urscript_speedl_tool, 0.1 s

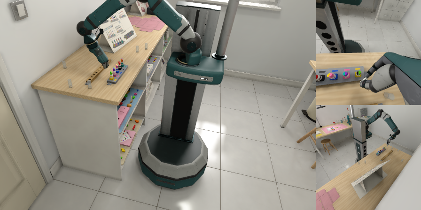R -274 610 1133, -2 87 50, 62 40 -67, 1, tips 16 35 125, 16 59 126, 6 44 69. Base. Camera 1526, 4 62 79, 100 -6 0

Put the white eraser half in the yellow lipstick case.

speedl(in_tool([0.055, 0.032, 0.008, -0.48, -0.51, -1.25]), a=5)
rq_move(255)
set_thumb([0.000, 0.000, 0.000])
set_index([0.000, 0.000, 0.000])
set_middle([0.000, 0.000, 0.000])
set_base([0.000, 0.000, 0.00])
